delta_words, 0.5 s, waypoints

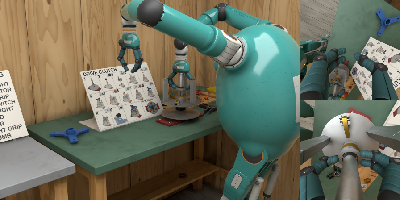R 154 446 1842, 1 100 1, -91 1 42, 46, tips 0 -33 131, 12 30 130, -12 30 130. L -86 290 1576, 0 100 1, -88 -1 47, 19, tips 0 19 145, 12 -17 147, -12 -17 147. Base. Camera 604, 0 26 96, 100 1 0

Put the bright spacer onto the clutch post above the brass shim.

R right 0 tipaway 0 open 8t500497503i500506505m500505505 L right 0 open 1t500500500i500500500m500500500 B500500500
